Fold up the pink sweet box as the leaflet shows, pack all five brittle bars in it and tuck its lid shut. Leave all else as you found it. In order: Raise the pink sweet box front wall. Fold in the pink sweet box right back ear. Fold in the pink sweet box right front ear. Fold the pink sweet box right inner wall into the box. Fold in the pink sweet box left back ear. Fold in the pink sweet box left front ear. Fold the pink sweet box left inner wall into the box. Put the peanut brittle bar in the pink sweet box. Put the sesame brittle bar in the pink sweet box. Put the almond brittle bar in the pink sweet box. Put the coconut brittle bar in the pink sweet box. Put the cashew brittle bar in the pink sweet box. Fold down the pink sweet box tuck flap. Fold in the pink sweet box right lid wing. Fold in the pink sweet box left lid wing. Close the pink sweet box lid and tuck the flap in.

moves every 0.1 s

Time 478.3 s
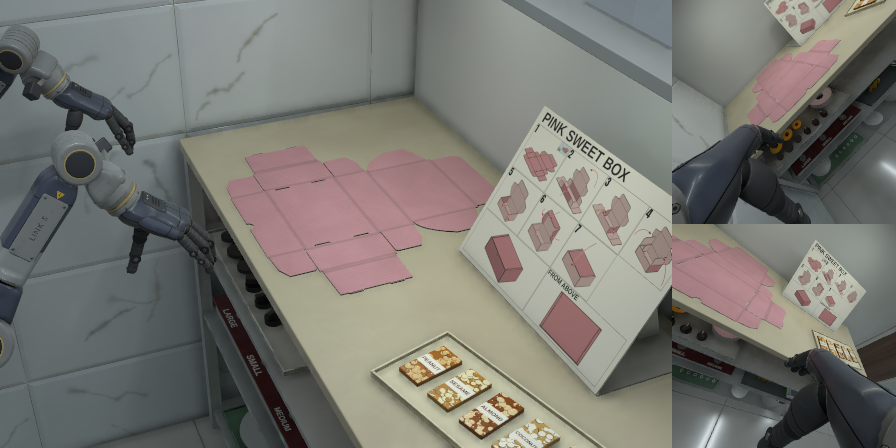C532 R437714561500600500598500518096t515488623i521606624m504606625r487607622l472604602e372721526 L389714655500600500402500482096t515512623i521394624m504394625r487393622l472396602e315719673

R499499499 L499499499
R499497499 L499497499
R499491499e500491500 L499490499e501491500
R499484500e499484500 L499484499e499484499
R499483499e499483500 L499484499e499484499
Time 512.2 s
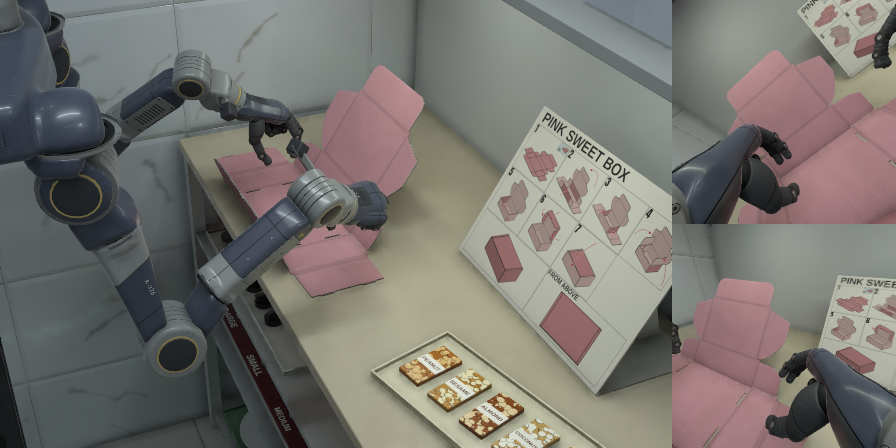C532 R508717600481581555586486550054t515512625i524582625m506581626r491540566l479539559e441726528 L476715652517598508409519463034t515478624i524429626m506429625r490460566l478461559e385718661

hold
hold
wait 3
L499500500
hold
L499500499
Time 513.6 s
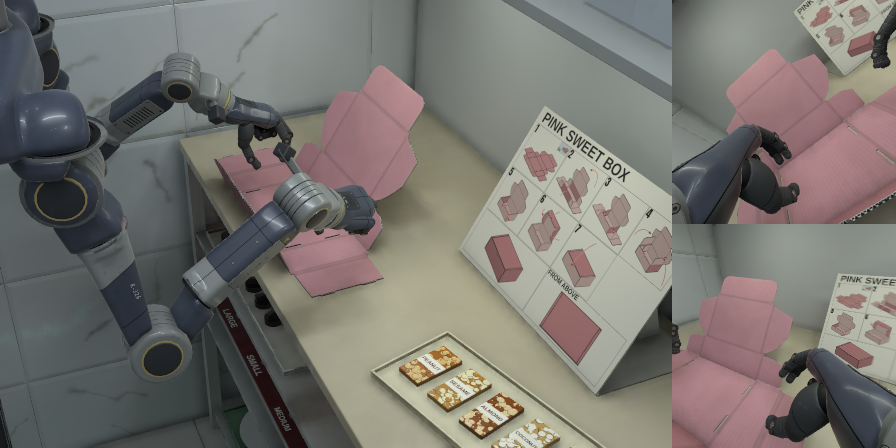C532 R501717597481581555586487549054t515512625i524582625m506581626r490540566l479539559e434726525 L468715649517598507409518464034t515478624i524429626m506429625r490460566l478461559e378718658

B465500498
B478500499
hold
hold
hold
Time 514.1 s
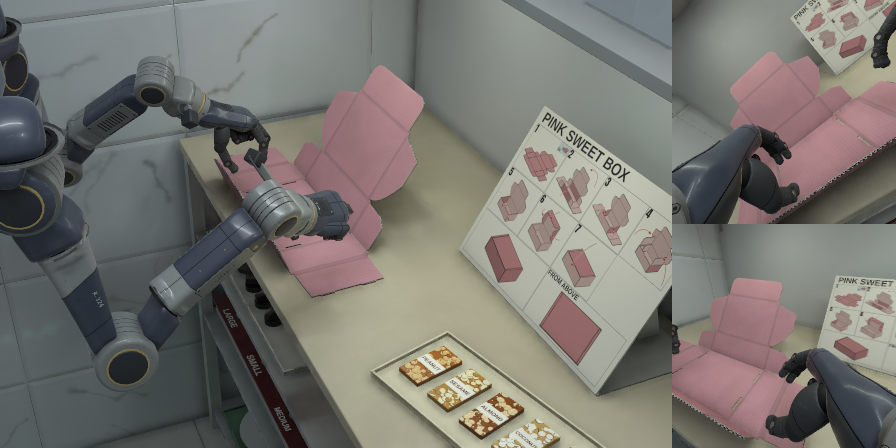C532 R494718593482581555586486549054t515512625i524582625m506581626r490540566l479539559e425726521 L461715646517598507408519464034t515478624i524429626m506429625r490460566l478461559e370718654

hold
hold
hold
hold
hold
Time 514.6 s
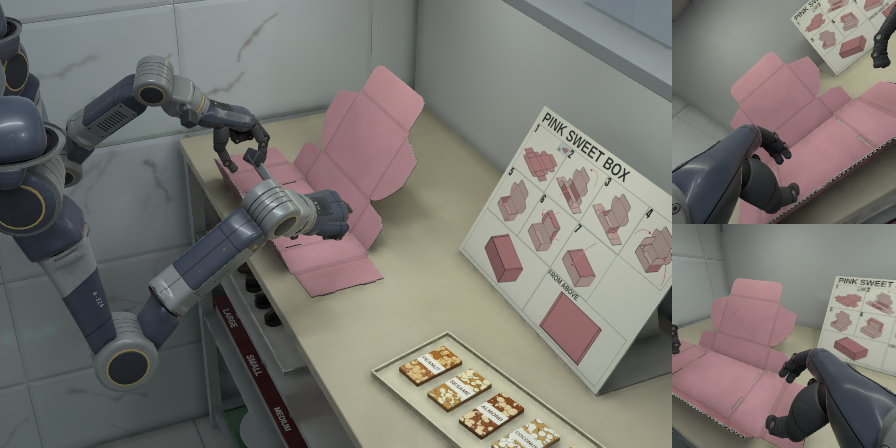C532 R493717593482581556586486549054t515512625i524582625m506581626r491540566l479539559e425726521 L460715645518598507409519464034t515478624i524429626m506429625r490460566l478461559e370718654

hold
hold
L489504499502499496500t500496500i500506500m500505500
L481509498503498493500
L477511497503497492500t500496500i500506500m500505500
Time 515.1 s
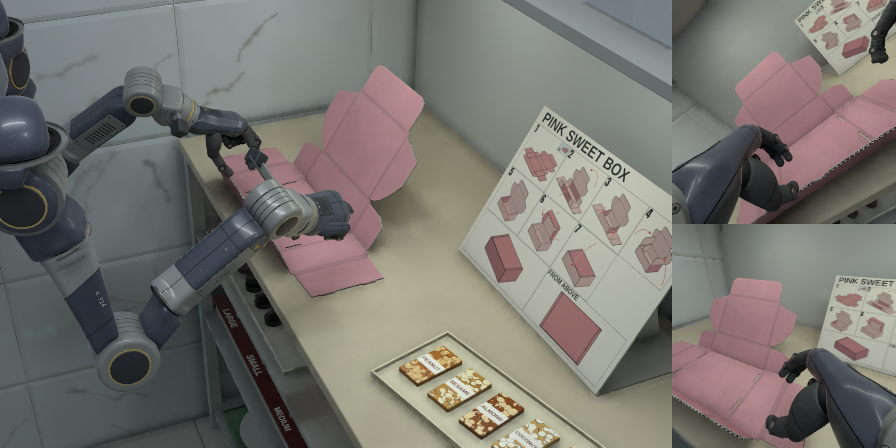C532 R493717593482581556586486549054t515512625i524582625m506581626r491540566l479539559e425726521 L456718645524597510411526463026t515475624i524434626m506433626r490460566l478461559e363723646

R503502500501500501500 L482512498503498493500t500496500i500506500m500506500e467520435
R510509503502501504500 L493512500502499495500t500496500i500506500m500505500e479511449
R516514505503502507500 L500514502502499497500t500496500i500506500m500506500e485502478
R520517507504503508500 L501518503501499498500t499496500i500506500m500506500e482497503
R526521510504503509500 L501520503t499496500i500506500m500506500e483494518
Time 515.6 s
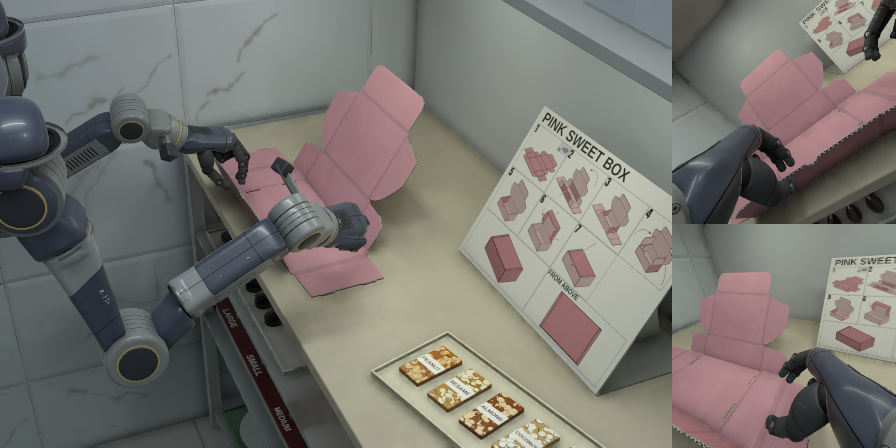C532 R501724596475576560589493546054t515512625i524582625m506581626r490540566l479539559e428725522 L454726646531594514414534462011t515469624i524443626m506442626r490460566l478461559e349728627

R529523512504504508500 L502518501t500496500i500506500m500506500e489494520
R530522512503505507500 L503514501t500495500i500506500m500506500e494495516
R527518511502504505500 L503510501t500495500m500505499e497497510
R520513509 Lt500495500e499498505
R513510507 L499501499t501495498i499505498m500503498
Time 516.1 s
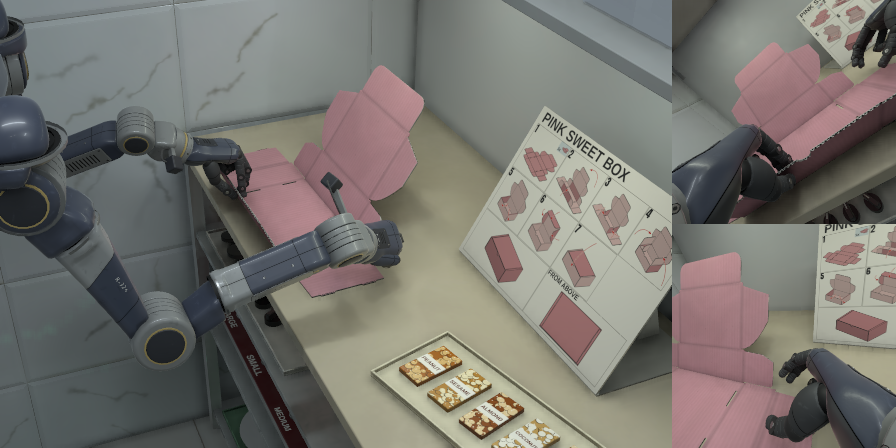C532 R515734602471571564591500541054t515512625i524582625m506581626r490540566l479539559e438720526 L456731647531594514414534462000t515464625i524449626m507449625r490460566l478461559e346725635

R509508506 Lt503477491i496513495m499510495r500499498l501500498
R509507505 Lt505463479i493520490m498517489r500500497
R510508505 Lt507457474i492523488m497520487l501500497
R509507505 L500499501499500501500r500500497
L502499502498500505500i492523488r500500497l501500497e518506493
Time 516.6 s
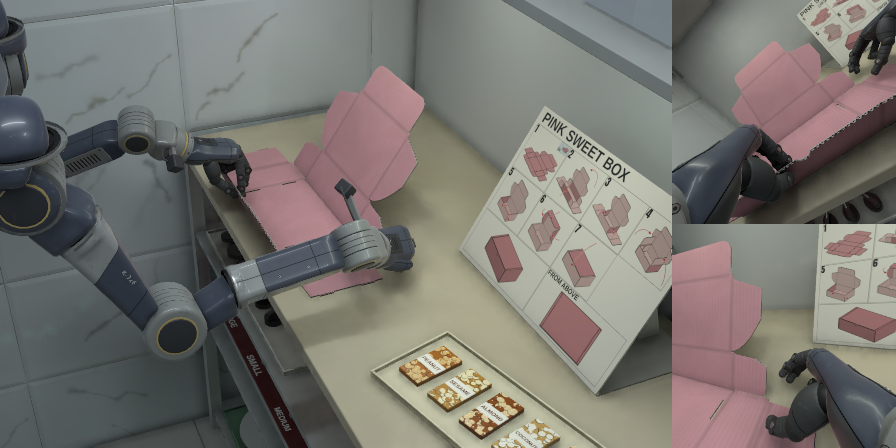C532 R520738605471571564591500541054t515512625i524582625m506581626r490540566l479539559e442717528 L456731647529595513413532462000t515462624i524451625m506450624r491460562l479461556e346725634

R500500500 L503499501497500508500t507458474r500500497e526505499
L503500500496500509500m497520487r500500497l500500498e525499515
L505501502495500511500r499500497l500500498
L508500504494500514500
L509502504494500514500m497519488r500499498l500499498
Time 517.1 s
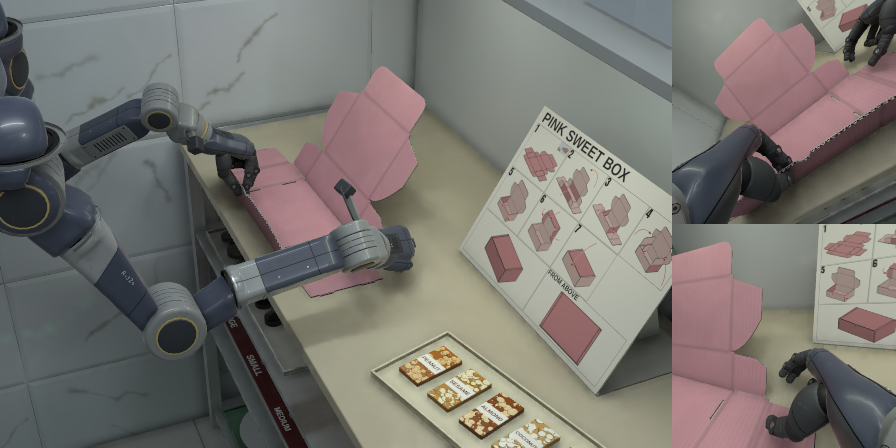C532 R520738605472571564591500541054t515512625i524582625m506581626r490540566l479539559e442717528 L458731648509600504409510460000t515462624i524451625m507451624r490460558l479461553e361723646

L507508503496500510500
L502512501498500506500
Lm497520487r499499499l500499499
hold
hold
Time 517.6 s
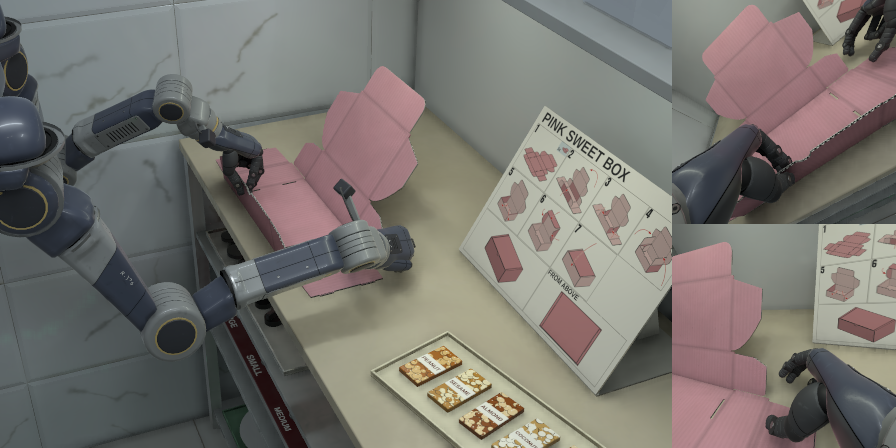C532 R520738605472571565591500541054t515512625i524582625m506581626r490540566l479539559e442717528 L459731648503600501409503460000t515463624i524451625m506451624r490459557l478459551e367719653

L500512500r500498499l500499500
hold
hold
R492500519500501501500
R483498534
R475494525
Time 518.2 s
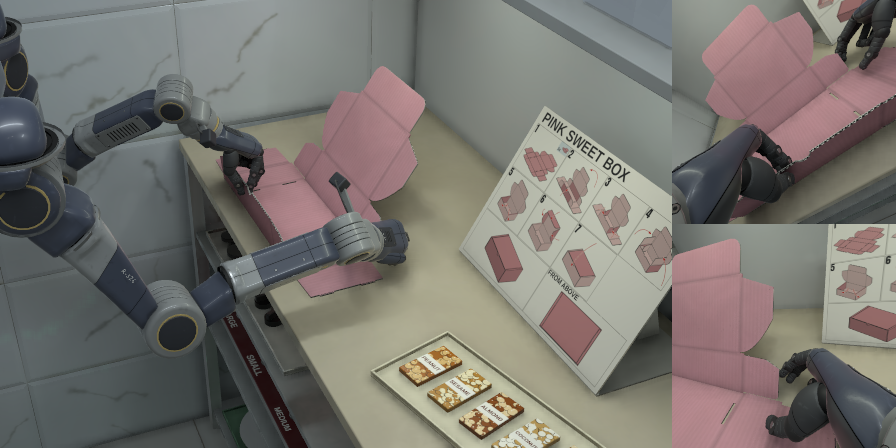C532 R516738612471571565592501540054t515512625i524582625m506581626r491540566l479539559e441717531 L460731649503600501409503460000t514463624i524452625m506451624r490457556l478458551e368719653

R472489507
R471487502500500498500
R472487507498500496500
R476488517496500493500i500498501
R482490524495500490500
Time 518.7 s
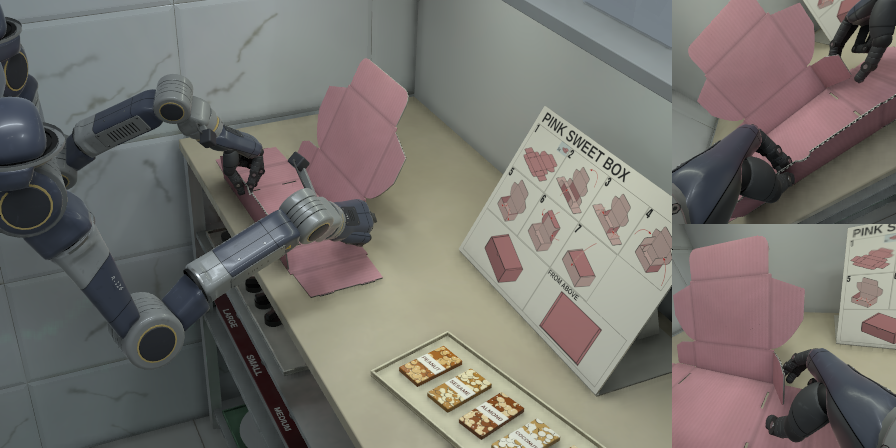C532 R502732617477574563592496539054t515512625i523582625m506581626r490540566l479539559e432722529 L460731649503600501409503460000t514463624i524452625m506451624r490457556l478458551e368719653

R488494529494500487500
R494499531493501486500i501499500
R498504533492502486500
R501507531493502487500
R501506520496501491500i501501500
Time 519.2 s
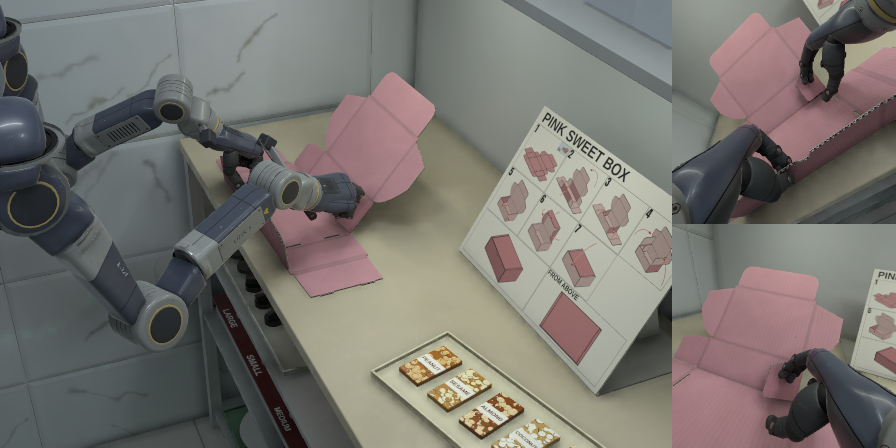C532 R500732633498585553590478539053t515512625i524580626m506581626r491540566l479539559e433720536 L460731649503600501409503460000t514463624i524451625m506451624r490457556l478458551e368719653

hold
Ri501502500
hold
hold
R498495484503499507500
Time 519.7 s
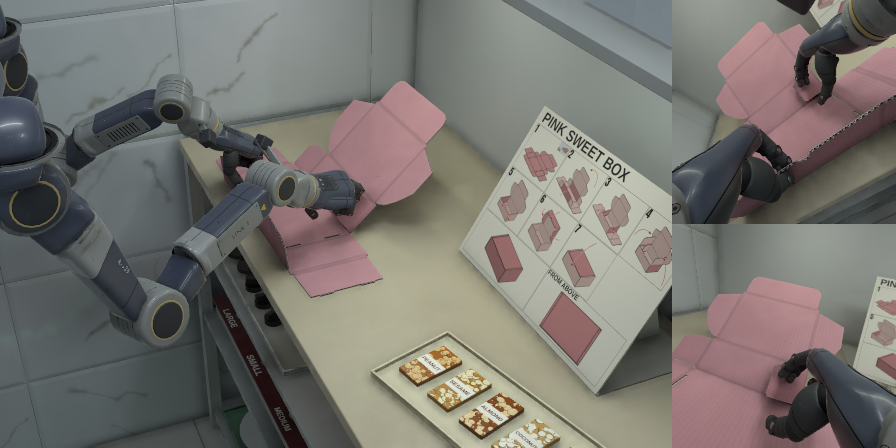C532 R500732634501586552589476538054t515512625i525581626m506581626r491540566l479539559e433720537 L460731649503600501409503460000t514463624i524452625m506451624r490457556l478458551e368719653

R497489469507498514500i499502499
R501490460508497516500
R504495458507497515500i499500500
R499496458
R490495458500500499500
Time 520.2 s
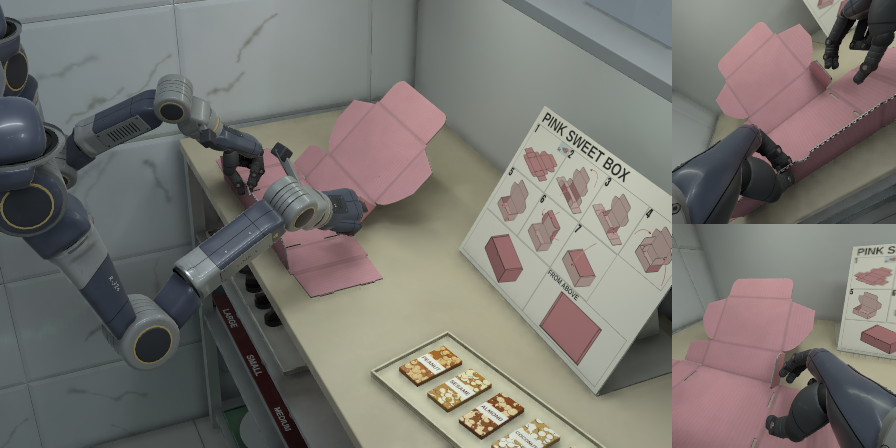C532 R499728615480577561591492540054t515512625i524582625m506581626r491540566l479539559e429723528 L460731649503600501409503460000t514463624i524452625m506451624r490457556l478458551e368719653

R483492459496501492500
R480489461492501488500
R480487464490501486500
R480489467490502487500
R473503473494502493500
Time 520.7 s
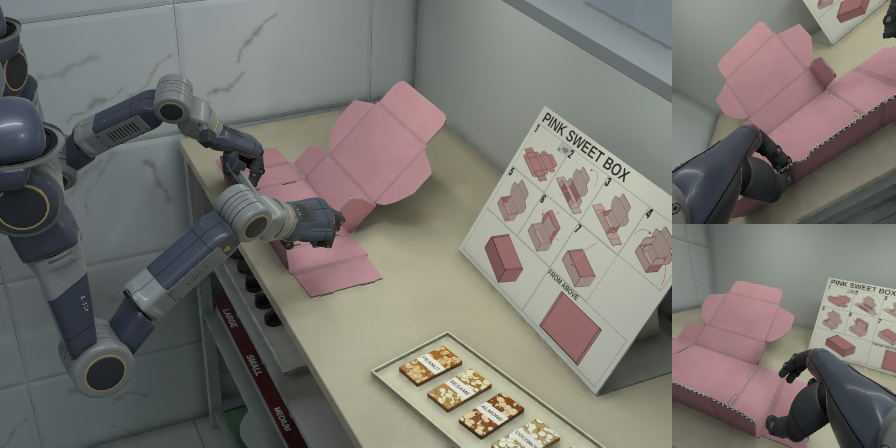C532 R490723593500586551590478539054t515512625i524582625m506581626r490540566l479539559e413729520 L460731649503600501409503460000t514463624i524452625m506451624r490457556l478458551e368719653

R464519479
R461528483
R464529490
R474519512499499500500
R485506532499499501500
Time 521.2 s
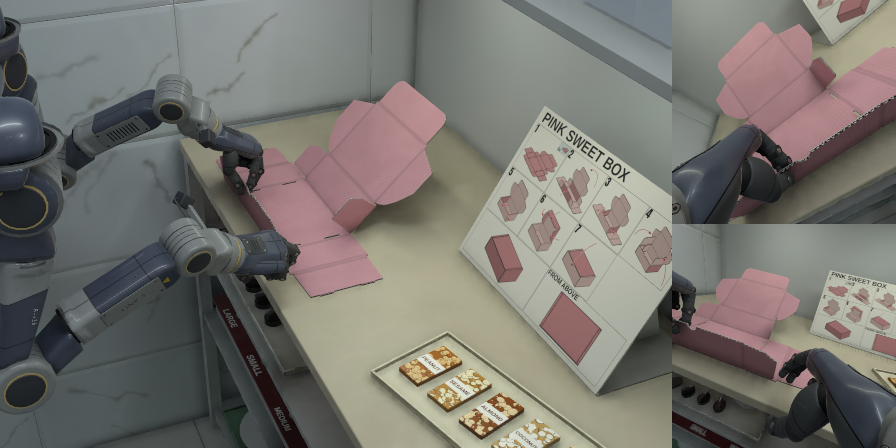C532 R471734588501587549589477539054t515512625i524582625m506581626r490540566l479539559e389728513 L459731648503600501409503460000t514463624i524452625m506451624r490457556l478458551e368719653

R503498534498498504500
R519495527497497506500
R522493526496496508500
R517492527495496510500
R509493529494496511500
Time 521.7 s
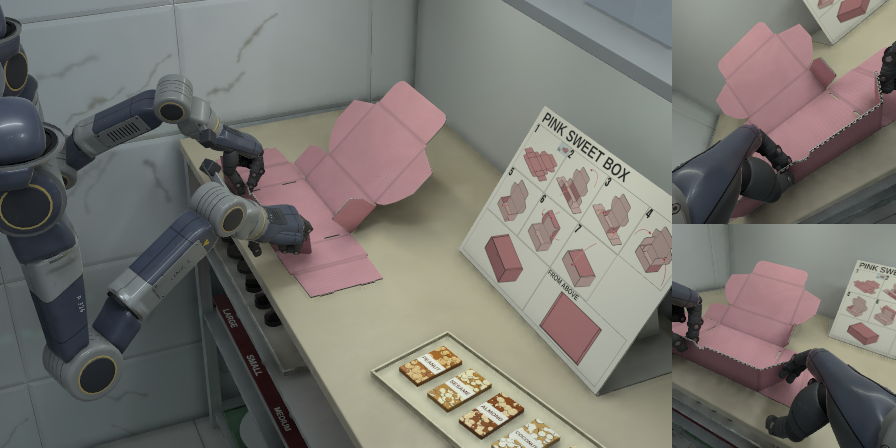C532 R477732604488589543589491545053t515512625i523580625m506581626r490540566l479539559e413729521 L460731649503600501409503460000t514463624i524452625m506451624r490457556l478458551e368719653

R502493529494496512500
R494494527493496514500i501502500
R489494524492497514500e535484521
R485495520492497514500
R485496516492497513500i501501500
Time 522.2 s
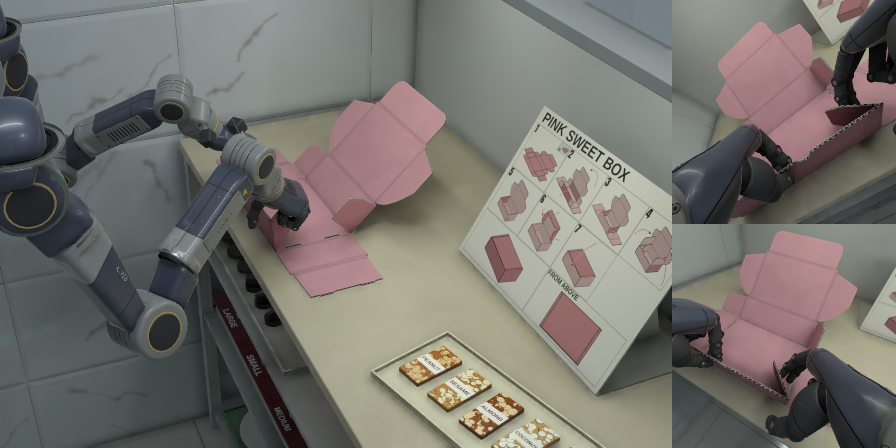C532 R472729617463588529585520550054t515512625i524582625m506581626r491540566l479539559e434721533 L460731649503600501409503460000t514463624i524452625m506451624r490457556l478458551e368719653

R490497510495498508500
R496499503499499503500
R499500500
Ri500499500
R503500499500500499500t500495500i500503500m500505500
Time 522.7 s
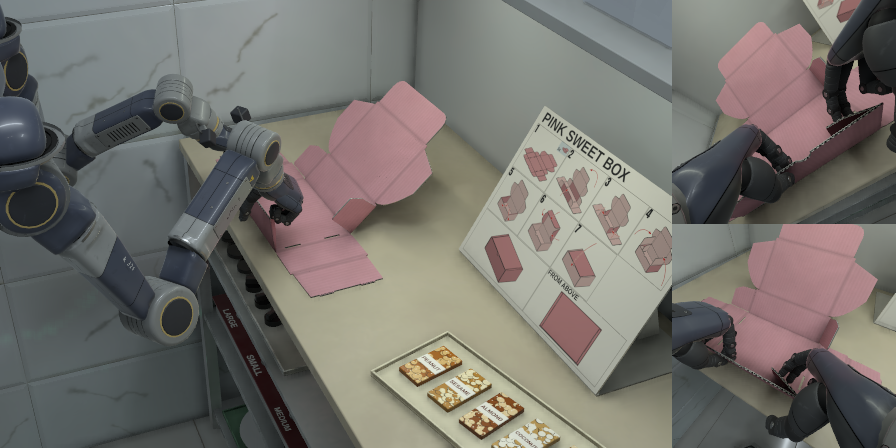C532 R469728619455586525582528550055t515512625i524583625m506581626r491540566l479539559e437718536 L460731649503600501409503460000t514463624i524452625m506452624r490457556l478458551e368719653

R511502495503501494500t500491500i500509500m500510500
R518504490507502489500i500510500
R518505483508503486500i500508500
R516505477508504486500i500502500
R513505470508504488500i500498500
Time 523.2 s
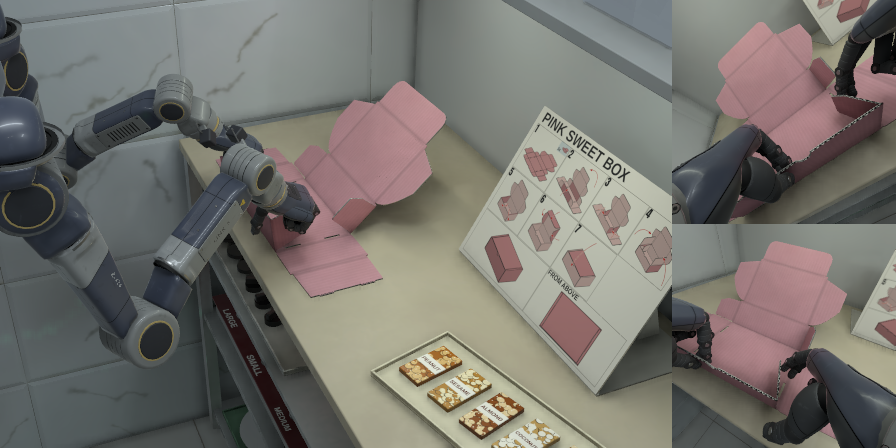C532 R478730613474590536587506548074t515504625i524594625m506591626r491540566l479539559e428724528 L460731649503600501409503460000t514463624i524452625m506452624r490457556l478458551e368719653

R511504463509503491500
R512501457509501500500i500498500
R514498454510499508500
R513499459511501509500
R511502467511505508500
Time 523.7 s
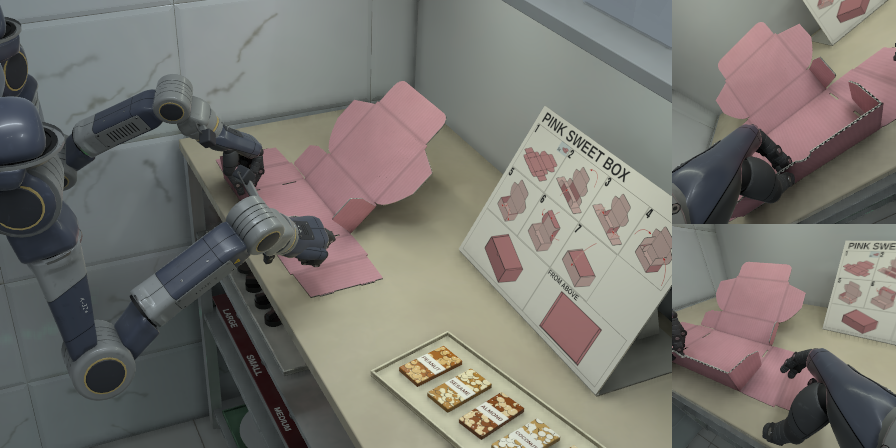C532 R484730591475581553589498545073t515503625i524591625m506591626r491540566l479539559e415728519 L460731649503600501409503460000t514463624i524452625m506452624r490457556l478458551e368719653

R509505473510509506500
R508506477511511504500
R508507479511512504500
R508507479511513504500
R508507479511513504500
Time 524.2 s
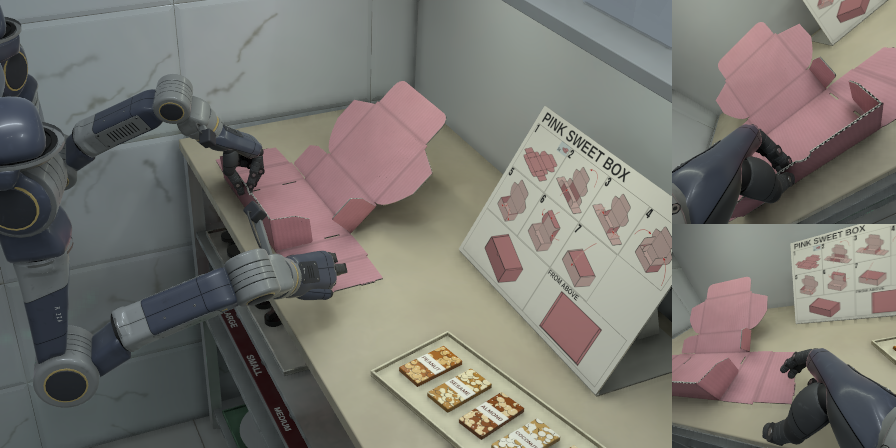C532 R489732578481565573597499526073t515503625i524591625m506591626r491540566l479539559e404729518 L460731649503600501409503460000t514463624i524452625m506452624r490457556l478458551e368719653

R507506481510512504500
R505504489506507502500
hold
hold
R500501501500500501500
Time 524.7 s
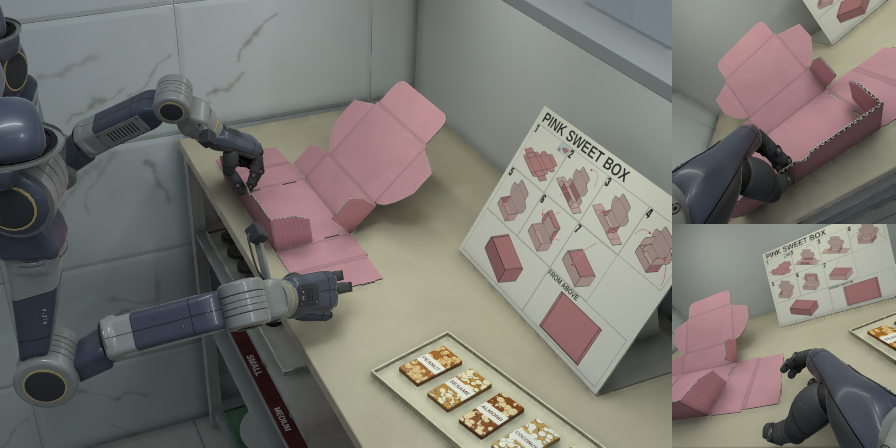C532 R491733573488557581599500515073t515503625i524591625m506591626r490540566l479539559e399729518 L460731648503600501409503460000t514463624i524452625m506452624r490457556l478458551e368719653

hold
R500500501500500500500
L500511500
R501501501 L499505499500500501500
R501502501 L500499500
R500502500500500499500 L505493502498500505500
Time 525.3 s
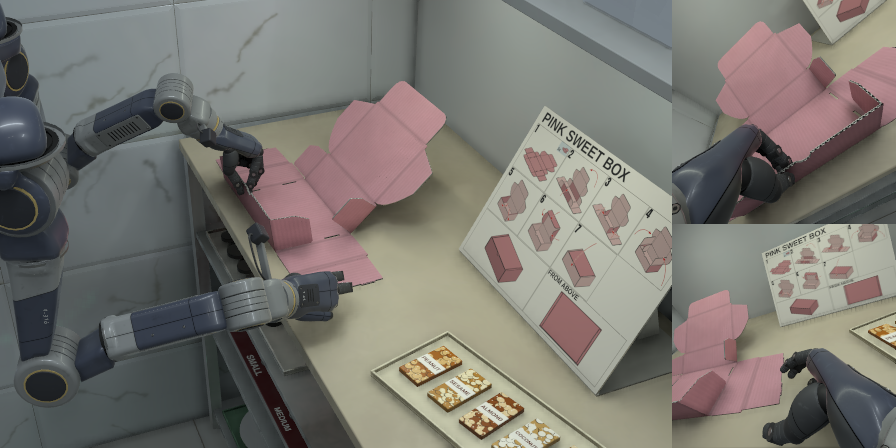C532 R492734573488557581599500515073t515503625i524591625m506591626r490540566l479539559e399730518 L460731648502600501408502460000t515463624i524451625m506451624r490457556l478458551e368719653

R499502499 L509486505495500511500
R499502499 L511481505494500514500
R499503499 L512481505494500514500
R499503499 L512482505494500514500
R500503499 L512482505494500514500
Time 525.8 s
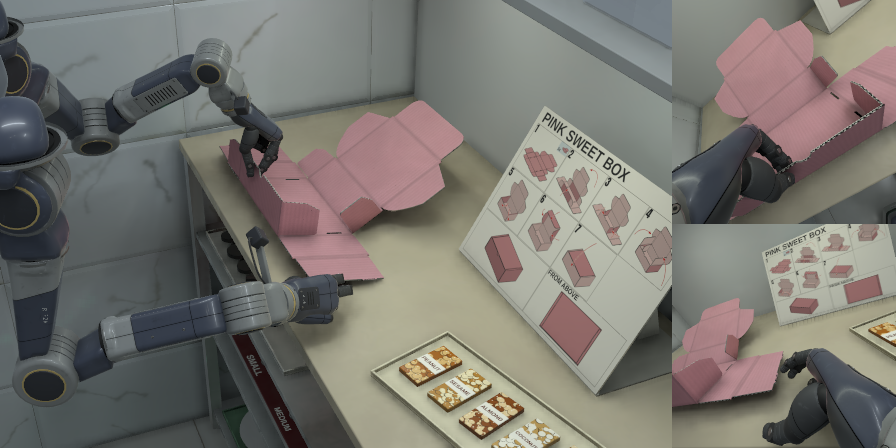C532 R492735573488557581599500515073t515503625i524591625m506591626r491540566l479539559e398729518 L465722651478597490411476461000t515463624i524452625m506451624r490457556l478458551e388704664

R500502499 L512482505494500514500
R499502499 L510484504495500513500
L506490502497500508500
L501496501499500502500
hold
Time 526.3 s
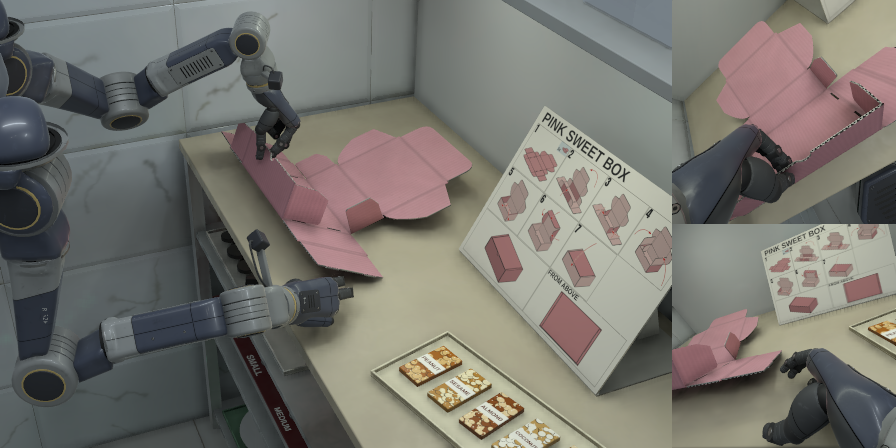C532 R492736573488557581599500515073t515503625i524591625m506591626r490540566l479539559e397729518 L469715653461590483417457464000t515463624i524451625m506451624r490457556l478458551e400694666

hold
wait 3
R499500499
hold
hold
hold
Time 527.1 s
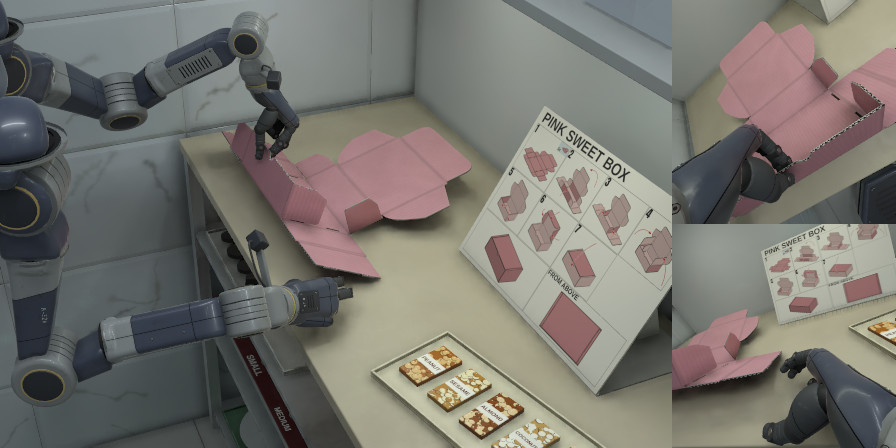C532 R492736573488557581599499515073t515503625i524591625m506591626r490540566l479539559e397729518 L469715653461591483417458463000t515463624i524452625m506451624r490457556l478458551e400694666

R493499506500501501500
R487499513
R486499518500501500500
R490499518 L498501499500500499500
R494499512 L495507497502500495500
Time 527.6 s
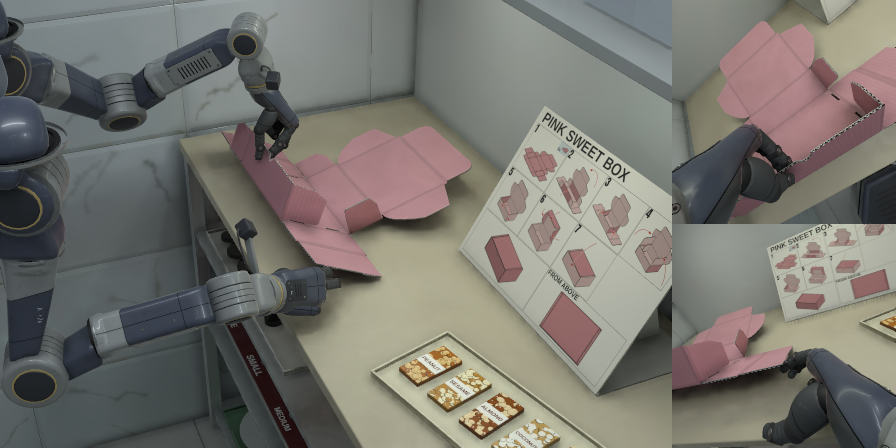C532 R487736581489557581599500513073t515503625i524591625m506591626r491540566l479539559e393729517 L469716653462591484417459463000t515463624i524452625m506451624r490457556l478458551e399694666

R498499505 L490513495505500490500
R499499501 L488516495506500487500
R499498501i499499500 L487517495505500487500
L487517494505500488500
R500499502 L488517494506500488500e467524488
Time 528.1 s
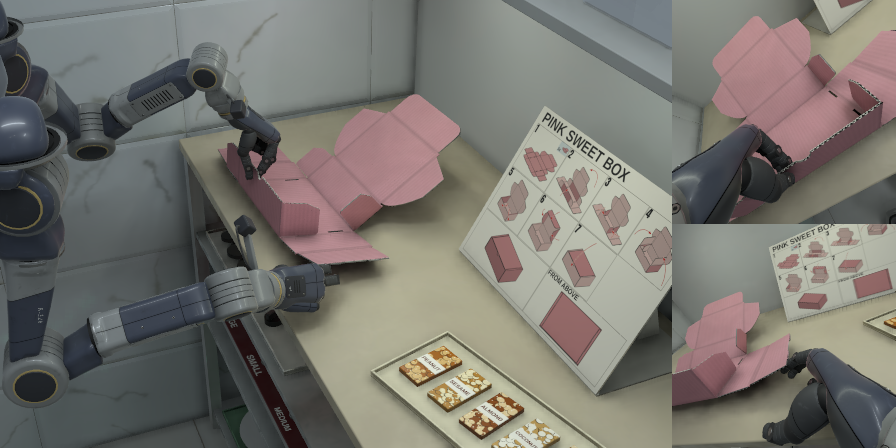C532 R486736582489557581599500513072t515503625i523590625m506591626r491540566l479539559e393729517 L463725650485599494410484460000t515463624i524451625m506451624r490457556l478458551e384708662

R500499502 L488517494506500488500
R499497502499499499500i501500500 L488516495505500488500
R498491504499498498500 L490513495504501490500
R498484508498497497500i501501500 L493508496503501494500
R496477512497496496500 L496505498502500498500
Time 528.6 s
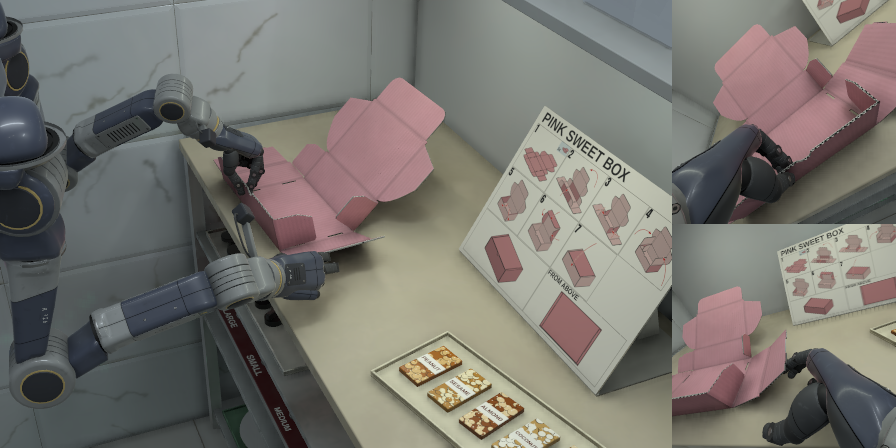C532 R486731585488560579599498517072t515503625i523590625m506591626r490540566l479539559e396729517 L460731648503600502409504460000t515463624i524451625m506452624r490457556l478458551e368719652

R495473516496495495500
R494473520496494494500
R493475524495493493500i501501500
R492480524493493492500
R492483524492493490500
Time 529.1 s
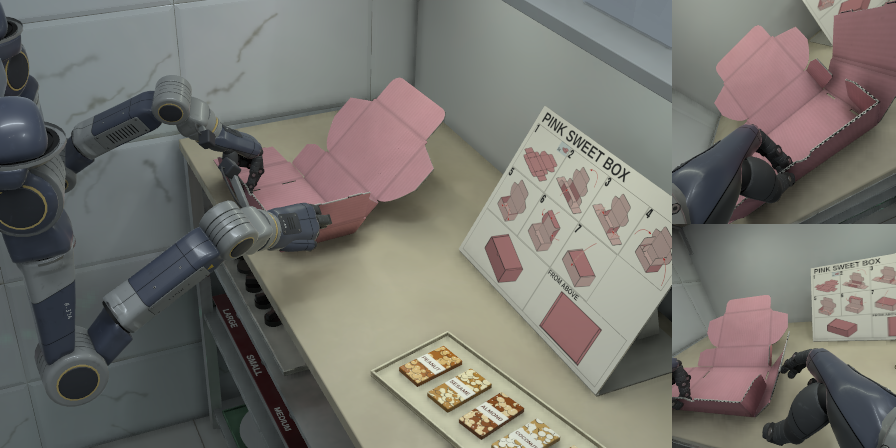C532 R482718596488569571595487529072t515503625i524590626m506591626r491540566l479539559e406729518 L460731648504600502409504459000t515463624i524451625m506452624r490457556l478458551e367720651

R492486524491493488500
R492489522491494488500i501501500
R495494514494496493500
hold
hold
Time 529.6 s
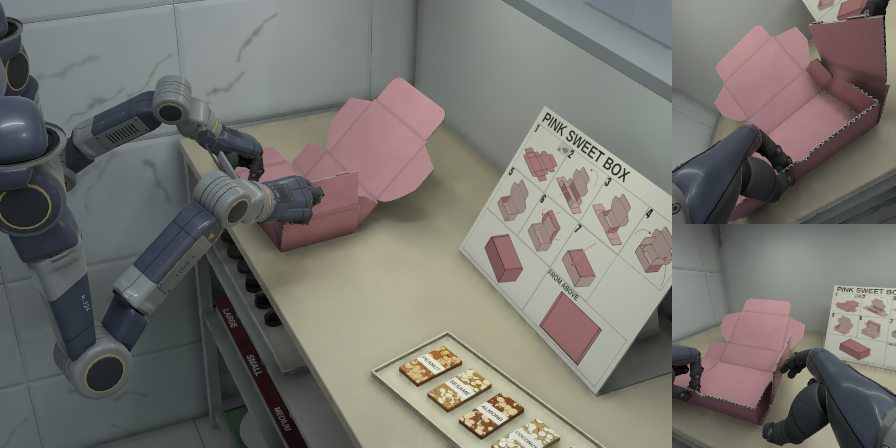C532 R480715603492578562590479538072t515503625i524591626m506591626r491540566l479539559e414728520 L460731648504600502409504460000t515463624i524451625m506452624r490457556l478458551e367720651

hold
R498499511497496495500i500501500 L502505501497500506500
R498499523494493489500 L505505503495500511500
R499499528493492487500 L506505503494500512500
R498500526492493488500i500501499 L505505502495500511500
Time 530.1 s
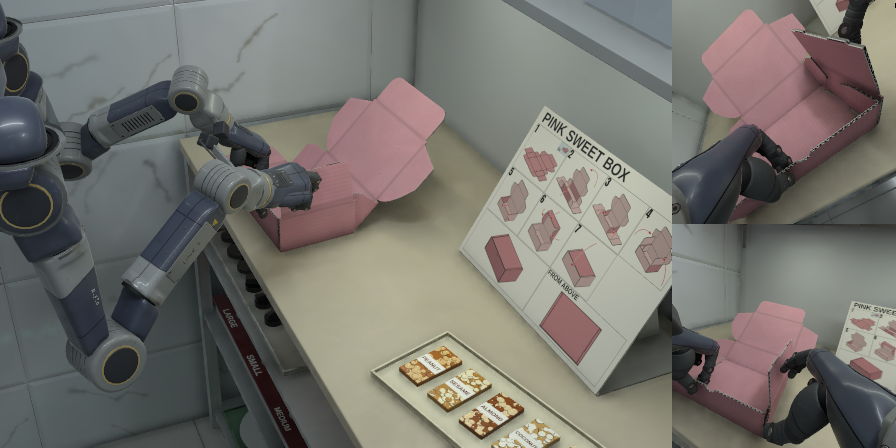C532 R480715612499584555582470548073t515503625i524591626m506591626r490540566l479539559e418727522 L461731649491600496409490460000t515463624i524451625m506452624r490457556l478458551e374716657

R496501519492495487500 L503505501497500507500
R495504513493497486500
R494507512493498485500i500501500
R495508512493498485500
R495510511493498485500
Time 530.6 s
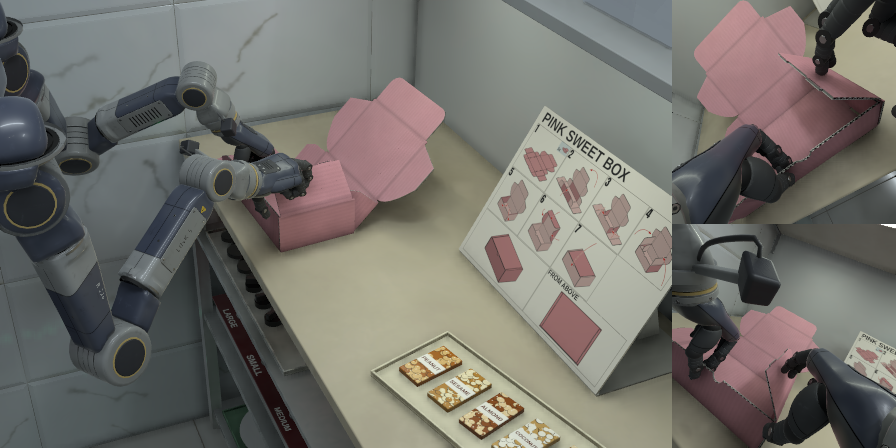C532 R479718619520588543569456557072t515503625i523591625m506591626r491540566l479539559e419727524 L462731649488599494410487460000t515463624i524451625m506452624r490457556l478458551e377714658

R496511510493499485500i501501501
R499511510494498487500 Lt506457474
R501510510496496490500i502500501
R502506505i502499500
R501503501499499499500
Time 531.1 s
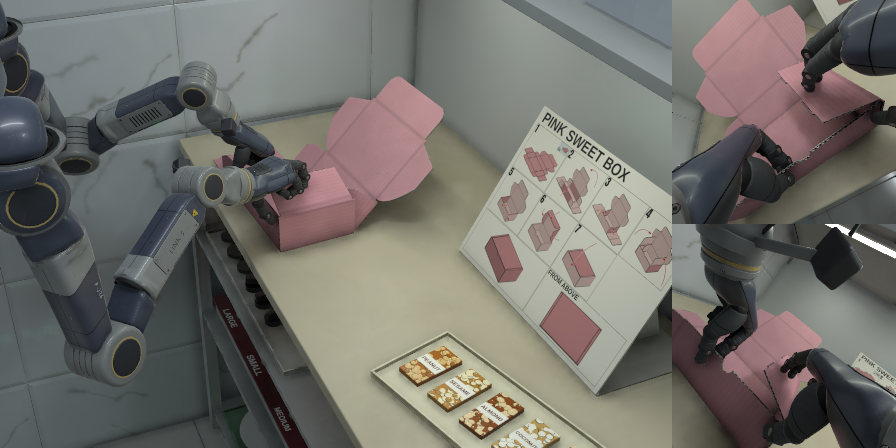C532 R480722623534586537559449563073t515503625i524592626m506591626r491540566l479539559e418728524 L462731649488599494410487460000t515463624i524451625m506452624r490457556l478458551e377714658

hold
hold
Ri500498500 L499502499t504466483i495517492m498515490
L499496499500500500500t501487496i498506498m499505497
L499480499t500501500i500499500m500499500
Ri500498500 L501463501t500502500i501498500m500498500e517482516
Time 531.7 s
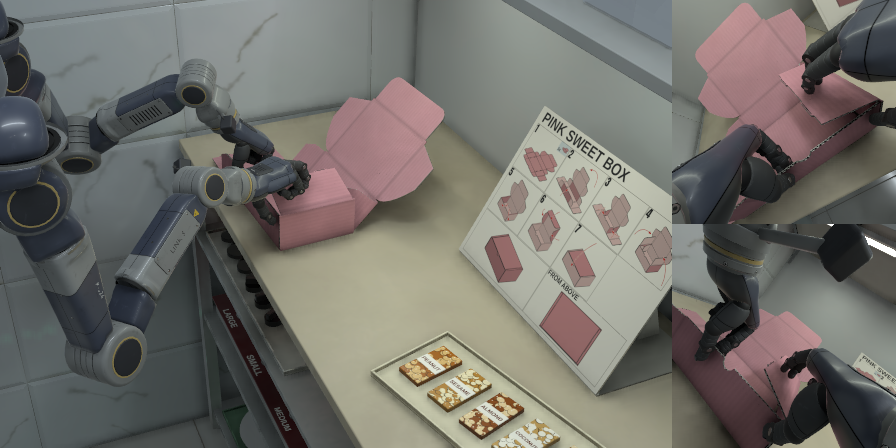C532 R480722623534586537558449563074t515503625i524593625m506591626r490540566l479539559e418728524 L462728649488599494410487459000t515464625i523450626m506450624r490457556l478458551e378713659

L508461509501500498500t500503500i500497500m500497500e519477518
Ri500495501 L517469518502500496500t500503500i500496500m500496500e516480515
L526479528503499494500t500510499i500486500m500487500r500502504l501502502e513483512
L532485534504499493500t501516500i501479500m500479501r500501504l500501503e510485510
Ri500496500 L533487537504500492500t501519500i500476500m500476501r500502507l500502505
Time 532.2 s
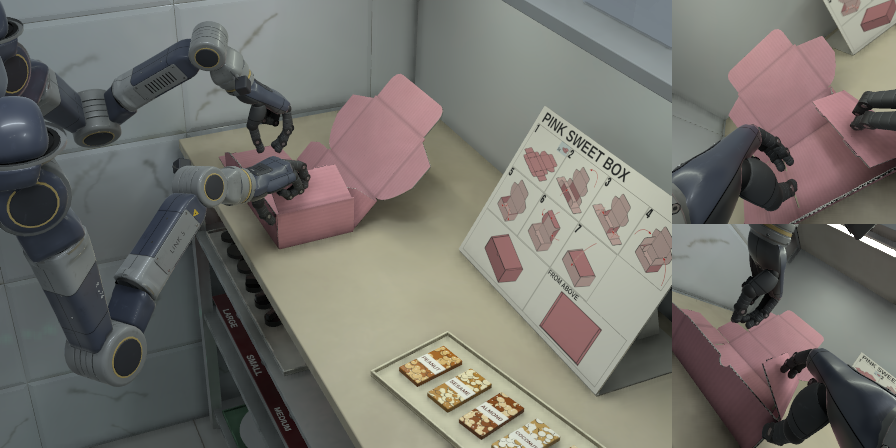C532 R480722623534586537559450564073t515503625i524591626m506591626r491540566l479539559e418728524 L473713661496600498409496458024t515475624i524436625m506436625r490459559l478460553e387702667

Rt500503500i500498500m500498500 L533487537504500491500t500512500l500500504
Rt500507500i499497500m500496499r500500498l500500499 L534487537504499491500t500505500r500500503l500500502
Rr500500497l500500497 L534486537504499491500r500500502l500500502
Rt500507500i500495500m500497500 L534487537504499491500m500499500r500500502e513483506
Rm500497500r500500497l501501497 L534487537505499491500
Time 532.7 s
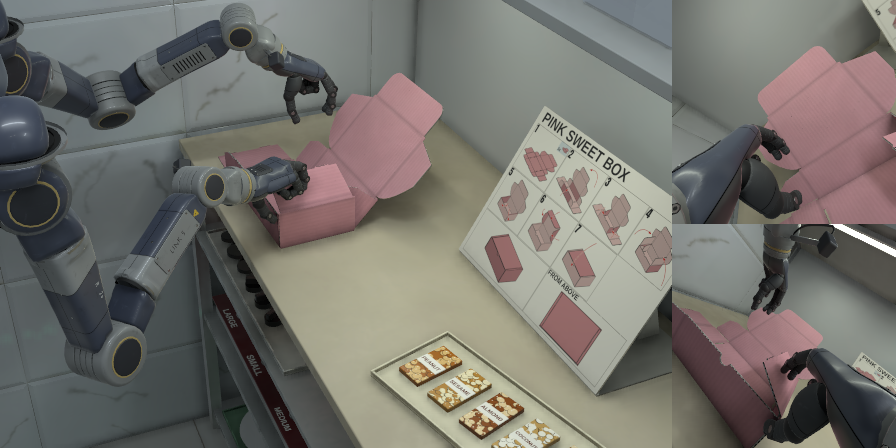C532 R480723623534586537559450563066t516508625i523590625m506587625r491540564l479539557e417728524 L493706682511599505410512458052t515487624i524420626m506420625r490460565l478460558e393694671

Rr500500497 L534487537505499491500r500500501l501500501
Ri500496500r499501498l500501499 L532488534504499492500l501500501
Rt499501500 L519493521503500495500
Rr500501500l500500501 L506497507l500501501
Rr500500501
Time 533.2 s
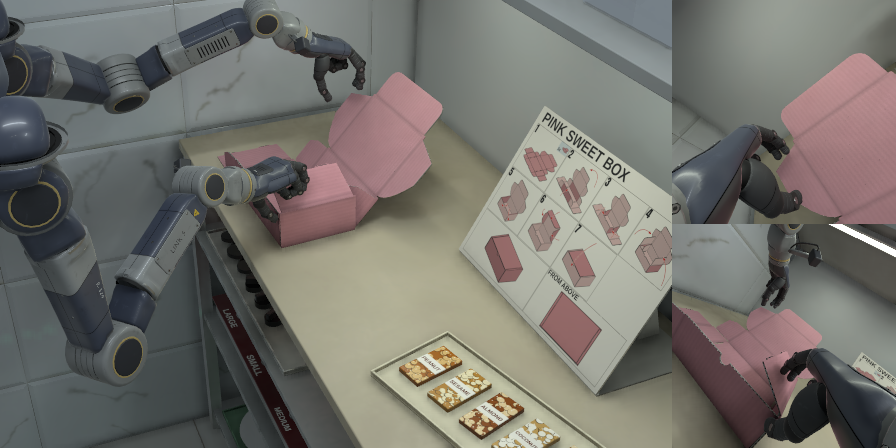C532 R480722623534586537559450563062t515509625i523588625m506585625r490541561l479540555e418728524 L506701697521597510412523458052t515487624i524420626m506420625r490460566l479461559e400687671

Rr500500502l500499502
hold
hold
Rr500500501l501500501 L509504507
L519509515500501500500
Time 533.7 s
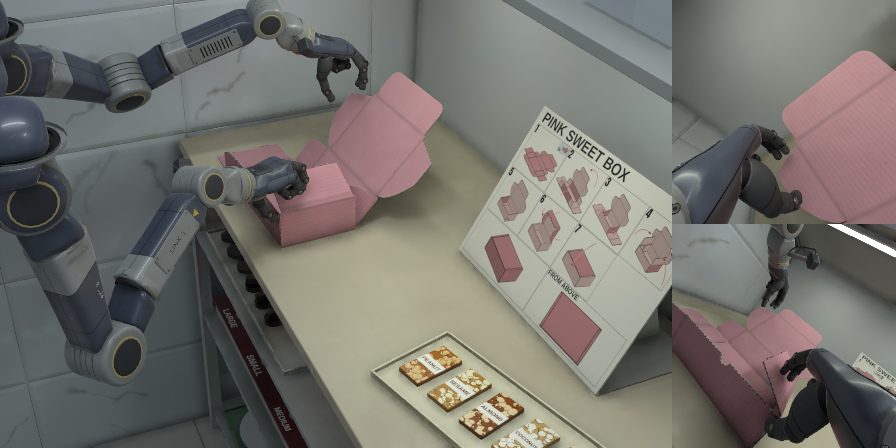C532 R480722623534586537559450563062t515509625i523588625m506585625r490541564l479539557e418728524 L509703699521597510412524458052t515487624i524420626m506420625r490460566l478461560e401686671

Rt500495500i501502501m500505501r500500501 L522514514
Rt500500499i501498501m500500501 L518519509
Rt500496500i500502500m500504500 L503521501
Rt500501500i500496500m500499500 L488520494500500500500
Rt500499501i500501500m500502500 L480508490499500502500e485512505
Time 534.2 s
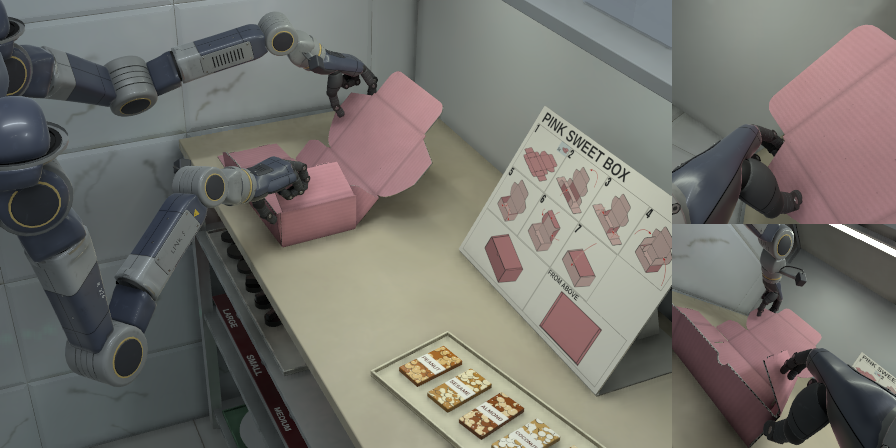C532 R480723623534586537559450564067t515506624i524589626m506588625r490541564l479539558e417728524 L511713701521597510412523459052t515487624i524420625m506420625r490460566l478461560e404687668

Rt500498500m500502500l500500501 L478494489497500505500
Rt500503500i500496500m500497500 L478485489496500508500
Rt500499500i500500499m500502500 L479481489496500509500
Rt500497500i500501500r500500502l500500501 L478480489496500510500
L477481488496500510500
